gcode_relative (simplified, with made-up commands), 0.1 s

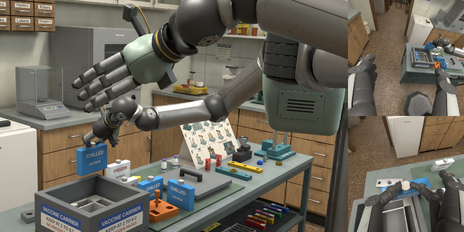R 703 -208 273, 63 -42 -65, -54 -84 3, 15, tips 0 -18 144, 23 78 145, 0 15 146, -23 78 145. L 381 380 567, 73 -45 -52, -44 -89 14, 126, tips 0 76 145, 23 -74 147, 0 -74 147, -23 -74 147. Base. Camera 87 1114 678, 24 -95 -20, -97 -25 5

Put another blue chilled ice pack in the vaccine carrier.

T1 G91 G1 X1.7 Y22.1 Z0.5 A0.1 B0.1 C0.2 S0.7
